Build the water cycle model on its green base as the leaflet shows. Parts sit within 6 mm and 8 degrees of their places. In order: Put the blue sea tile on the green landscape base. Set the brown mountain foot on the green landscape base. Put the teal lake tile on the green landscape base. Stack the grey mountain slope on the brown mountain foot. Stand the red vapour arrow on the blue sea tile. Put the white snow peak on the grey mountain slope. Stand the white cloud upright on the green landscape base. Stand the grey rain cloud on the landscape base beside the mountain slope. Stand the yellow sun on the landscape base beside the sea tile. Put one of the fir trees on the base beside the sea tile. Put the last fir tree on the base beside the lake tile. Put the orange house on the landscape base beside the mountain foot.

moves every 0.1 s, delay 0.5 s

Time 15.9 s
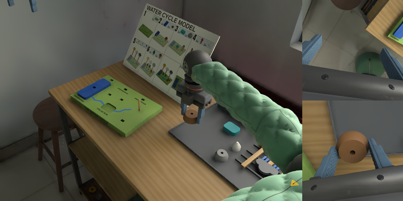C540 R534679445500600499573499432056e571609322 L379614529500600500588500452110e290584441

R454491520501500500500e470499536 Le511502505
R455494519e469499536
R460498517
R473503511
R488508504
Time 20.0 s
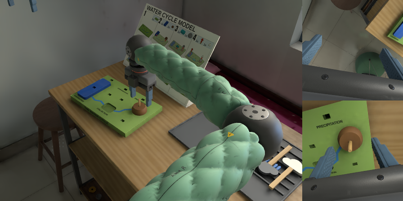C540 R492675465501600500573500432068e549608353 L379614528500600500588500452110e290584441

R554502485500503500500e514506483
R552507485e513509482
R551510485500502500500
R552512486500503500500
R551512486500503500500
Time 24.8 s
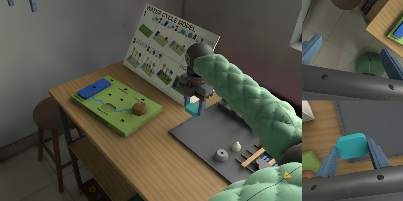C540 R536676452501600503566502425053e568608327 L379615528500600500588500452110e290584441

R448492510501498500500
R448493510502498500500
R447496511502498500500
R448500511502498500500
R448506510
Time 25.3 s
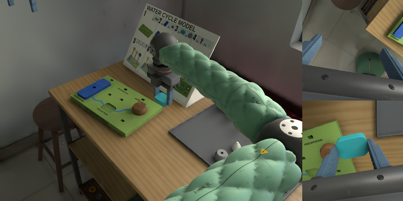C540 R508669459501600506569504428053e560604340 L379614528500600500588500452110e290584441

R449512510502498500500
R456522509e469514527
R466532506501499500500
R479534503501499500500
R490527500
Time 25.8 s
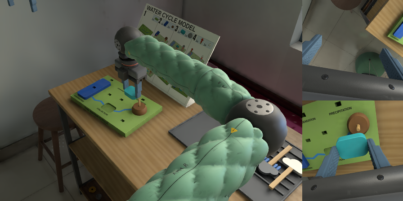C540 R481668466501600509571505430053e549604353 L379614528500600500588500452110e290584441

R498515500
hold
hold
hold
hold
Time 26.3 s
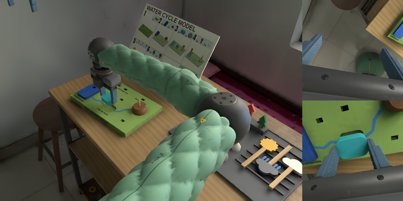C540 R461681471501599510573506432053e537610364 L379615529500600500588500452110e291584441

hold
R501499498
R501501498
R500503498
R500503498
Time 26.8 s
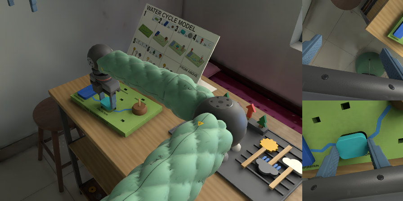C540 R460685471501599511573507432053e536612365 L379614528500600500588500452110e290584441

R500503499
R500501498
R500500497
R501499497499500500500
R501500498498500500500
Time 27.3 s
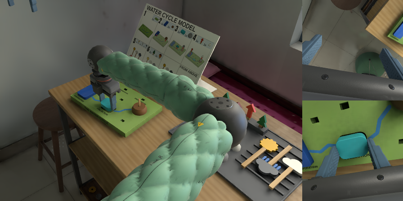C540 R460686471501599511573507432053e536613365 L379614528500600500588500452110e290584441

R500500499496500500500
R500501499495500500500
R500501499494500501500
R500501499494500501500
R501502499
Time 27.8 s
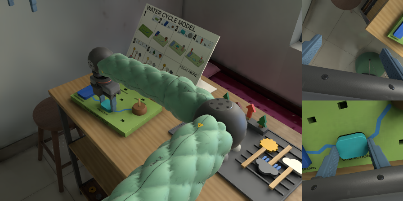C540 R460688470501600510573506432053e536614365 L379614528500600500588500452110e290584441

R501502499
hold
R500499499
hold
hold
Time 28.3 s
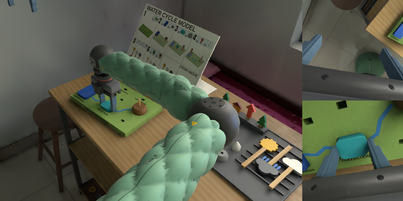C540 R460689470500600500573500432053e533615367 L379614529500600500588500452110e290584441

R500499499500500500511
hold
hold
hold
R501494498
R502487498
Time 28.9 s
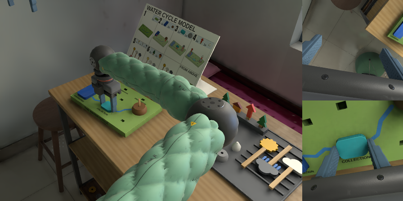C540 R460690470500600500573500432053e533615367 L379614528500600500588500452110e290584441

R510479493500500500492
R523474485
R537475478
R544481474
R548487472
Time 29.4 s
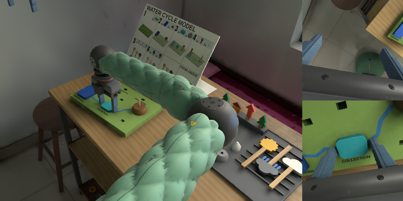C540 R460689470500600500573500432064e533615367 L379614529500600500588500452110e290584441

R548491472
R547493472
R547495472
R547496472e525499469
R548498471e524498468
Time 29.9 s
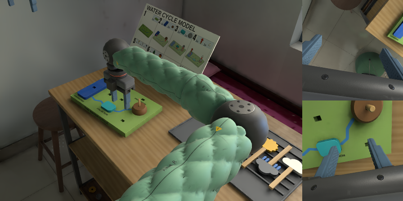C540 R476678461500600500573500432056e544609358 L380614528500600500588500452110e290583441

R548498472
R549499471
R547499472
R549500471
R548500472
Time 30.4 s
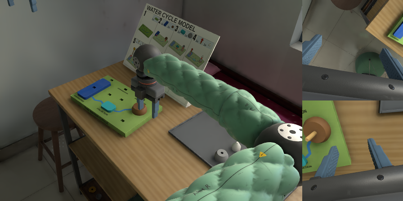C540 R500676446500600500573500432056e561607338 L379614528500600500588500452110e290584441

R549501471e515501467
R548503471
R548503472
R547505472
R546507473
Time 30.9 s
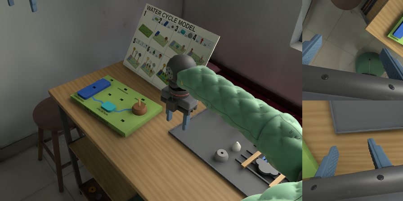C540 R525676431500600500573500432056e574607317 L380614528500600500588500452110e291584441

R537510478
R522511486
R510509493
hold
hold
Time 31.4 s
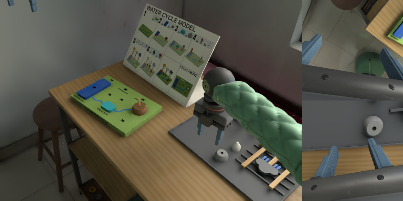C540 R550679416500600500573500432056e581608296 L379614528500600500588500452110e290584441

hold
hold
R500504499e498501508
R500509499
R500516499
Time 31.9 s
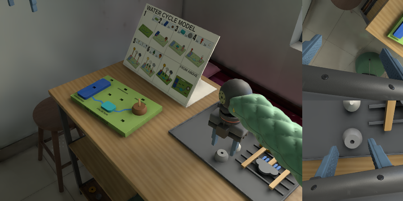C540 R558683411500600500573500432056e583610288 L380614528500600500588500452110e291584441

R500520499
R500519499
R500512499
R500505499
hold
hold
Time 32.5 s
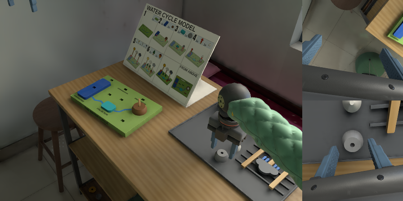C540 R558688411500600500573500432056e583610288 L380614528500600500588500452110e290584441

R500499499500500500478
hold
hold
hold
hold
hold
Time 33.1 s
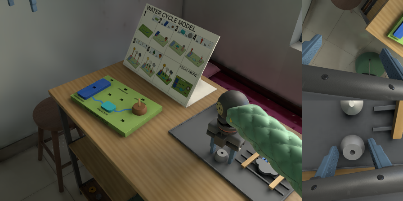C540 R558693411500600500573500432056e583613289 L380614528500600500588500452110e290584441

R499495499
R498488500
R490481507
R478477516
R467476524
R462478529e487492542
R459481531
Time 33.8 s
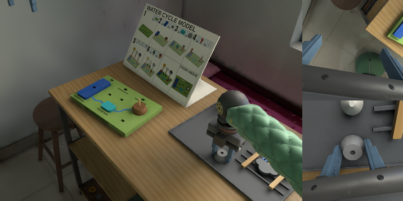C540 R558693411500600500573500432042e583613289 L380614528500600500588500452110e290584441

R459483530
R459485530
R459486530
R459487530
R459488530501500500500
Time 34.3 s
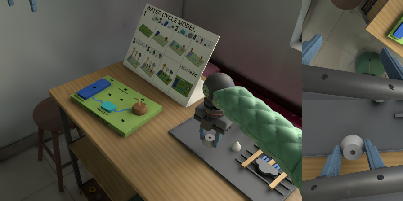C540 R546683421500600500573500432042e580609300 L379614528500600500588500452110e290584441

R458488531e474498545
R458488531e471497545
R458489531e469500545
R459491530e467503544
R460493530e466503542
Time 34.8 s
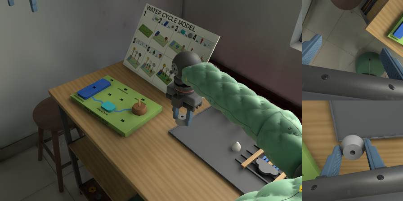C540 R525675438500600499573499432042e572607321 L380614528500600500588500452110e291584441

R461497529e465504540
R470502522
R482507512
R493507504
hold
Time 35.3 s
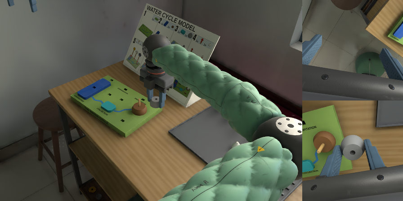C540 R503671456500600500573500432042e559605342 L379615529500600500588500452110e290584441

hold
hold
hold
R500500499
R500502499
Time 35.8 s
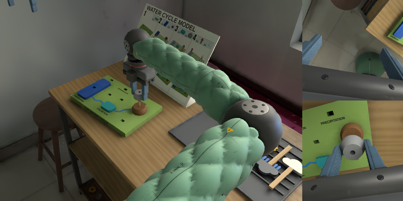C540 R490673466500600500573500432042e549606353 L379615529500600500588500452110e290584441

R500503498
R500504498
R500504498
R500504499
R500503499
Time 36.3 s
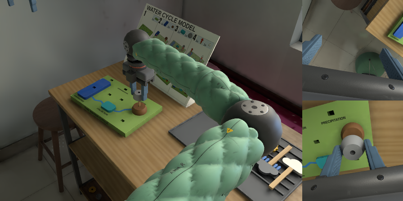C540 R490673466500600500573500432042e549606353 L379614529500600500588500452110e290584441

hold
hold
hold
R501501499
R501506499
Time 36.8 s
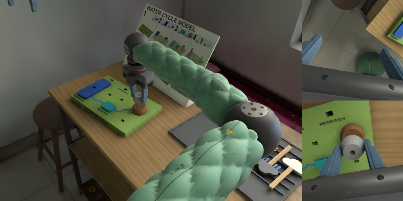C540 R490676466500600500573500432042e549607354 L379614528500600500588500452110e290584441

R500512498
R500514498
R500512499
R500508499500500500512
hold
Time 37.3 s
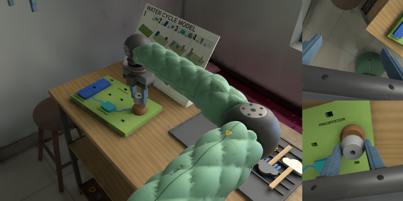C540 R490677466500600500573500432042e549608354 L379614528500600500588500452110e290584441

hold
hold
R501497499
R501491499
R504482498
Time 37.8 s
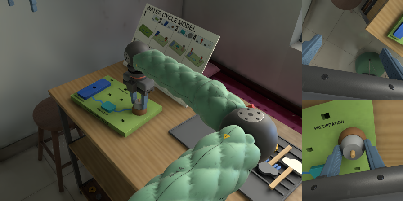C540 R490684466500600500573500432050e548611354 L380614528500600500588500452110e290584441

R513470497
R526463496500501500497
R539465495500502500500
R548473494500502500500
R553482493500502500500
R554487493500503500500
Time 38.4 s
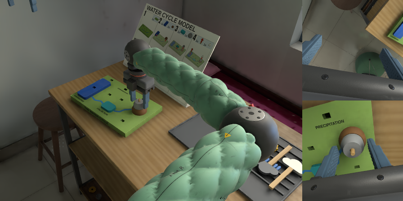C540 R490680466500600500573500432054e549610353 L379614529500600500588500452110e290584441

R556491493500503500500e510498488
R554493493500502500500
R557495493500502500500
R557496493500502500500
R556498493500503500500
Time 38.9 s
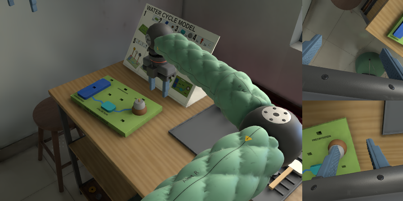C540 R510666463500600500571500430051e556603345 L380614528500600500588500452110e290584441

R557499492
R555500492500502499500
R557500493500503499500
R555501493
R556502493501502500500
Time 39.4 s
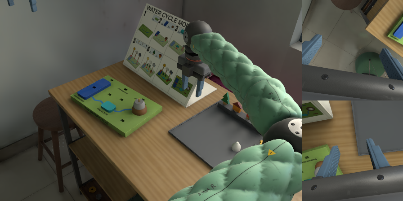C540 R539663460500600500568500427051e564602335 L379614528500600500588500452110e290584441

R553505493501502500500
R550508493500503500500e494508508
R534511495e493508512
R519510497
R507507498
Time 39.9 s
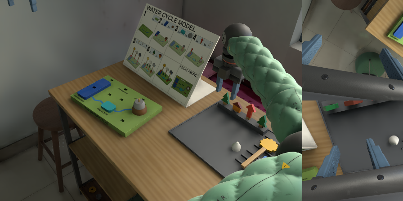C540 R569664456500600499565500424051e567603328 L379614528500600500588500452110e290584441

hold
hold
hold
R501504498
R501509499
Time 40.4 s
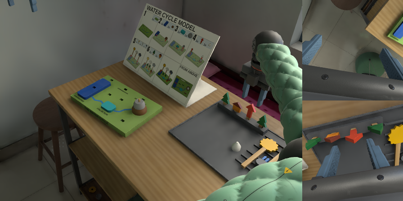C540 R590669453499600499562500422051e568605327 L379614528500600500588500452110e290584440

R500516499
R500520499
R500518498
R500512498
R500505498
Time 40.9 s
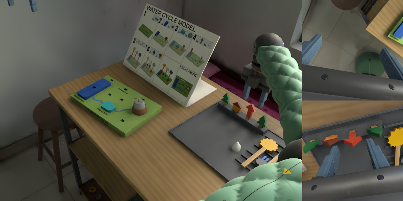C540 R590671453500600500562500422051e568606327 L379614528500600500588500452110e290584440

hold
hold
R500499499501500500479
hold
R500499498500500500500
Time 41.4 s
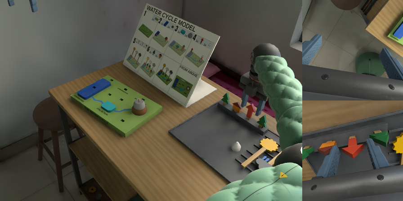C540 R590679453500600500562500422051e568610328 L380614528500600500588500452110e290584440

hold
hold
hold
R501494499
R500485499
R497472499
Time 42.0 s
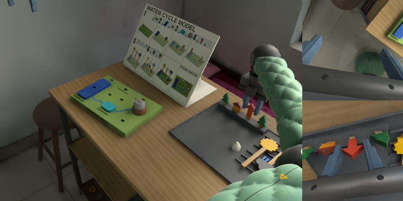C540 R590680453500600500562500422039e568610328 L379614528500600500588500452110e290584440

R492459500
R484451504
R471453507500499500500
R460462510
R453471513500498500500
R449479514e483491524
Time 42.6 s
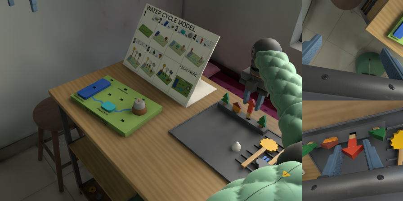C540 R590672453500600500562500422038e568608327 L380614529500600500588500452110e290584440

R447487514
R446491514500499501500
R445495515500498501500
R445498514500498500500
R445501514500498500500
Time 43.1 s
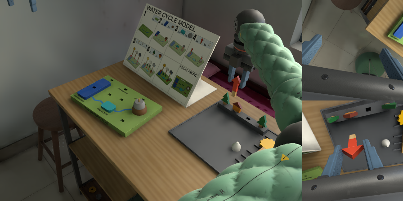C540 R571652459500600500564500423038e566599330 L379614528500600500588500452110e290584440

R444503515
R446504514500498501500
R444505515
R446506514501499500500
R445507514501498500500
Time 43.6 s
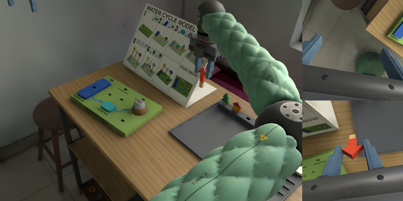C540 R543650468500600500566500425038e559596340 L379614529500600500588500452110e290584441

R446508514e467505531
R446508514500498500500e464505532
R446508515e462510532
R446508515500499500500e460513532
R446509514500498500500e458510531
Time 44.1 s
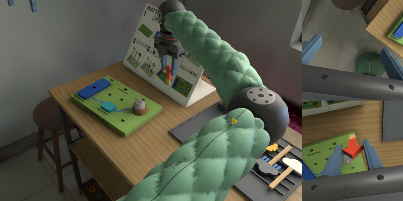C540 R514653477500600500568500427038e549597353 L379614529500600500588500452110e290584441

R445509514501498500500e456511531
R446508514e456512528
R446509514501499501500
R448510514500498500500
R448513513500498500500
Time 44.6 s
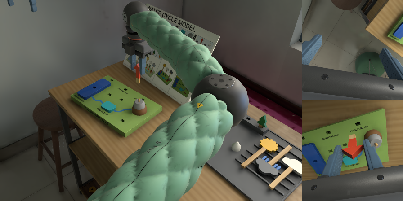C540 R486658486500600499570499429038e534599366 L379614529500600500588500452110e290583441

R449515513
R459516510501499500500
R476514506
R490509502
R498504499
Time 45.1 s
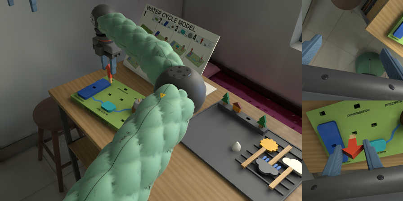C540 R458664495500600499572500431038e515602379 L379614528500600500588500452110e291584441

hold
R500498498
hold
hold
hold
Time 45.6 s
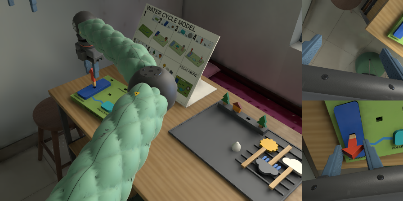C540 R443672500500600500573500432038e501607386 L380614529500600500588500452110e291584441

R500500498
R500502498
R500504498
R500504498
R500504499
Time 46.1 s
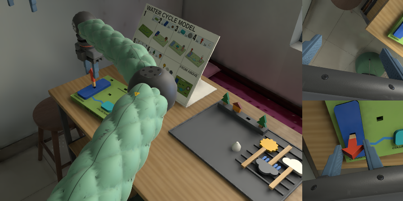C540 R443672500500600500573500432038e501607386 L379614529500600500588500452110e291584441

R500504499
R500504498
R500503498
R501503499
R501502499500500500512
